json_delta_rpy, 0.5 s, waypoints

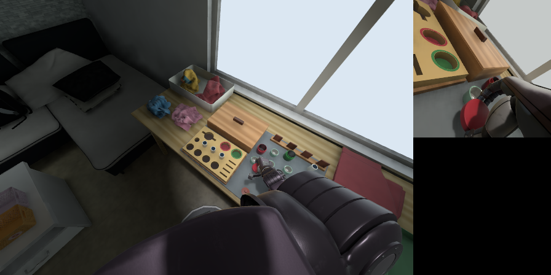R 263 -371 809, 7 -5 -100, 84 -54 9, 45, tips 12 8 105, 20 66 106, 6 66 105, -8 33 50, -17 33 45. Base. Head -21 57. Camera 113 -27 1511, 51 -19 -84, -35 -94 0

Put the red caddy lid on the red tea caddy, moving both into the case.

{"arm": {"position": {"x": 77.9, "y": -75.1, "z": 28.8}, "rotation": {"roll": -3.4, "pitch": -5.3, "yaw": -6.4}, "grip": 0.38, "thumb": {"thumb_x": 1.2, "thumb_y": 19.9, "thumb_z": -2.2}, "index": {"index_x": -1.1, "index_y": -10.3, "index_z": -1.4}, "middle": {"middle_x": -0.2, "middle_y": -9.3, "middle_z": -2.0}, "ring": {"ring_x": -1.0, "ring_y": 1.0, "ring_z": -2.1}, "little": {"little_x": -0.1, "little_y": 1.0, "little_z": -2.0}}, "head": {"pan": 0.1, "tilt": 0.0}}
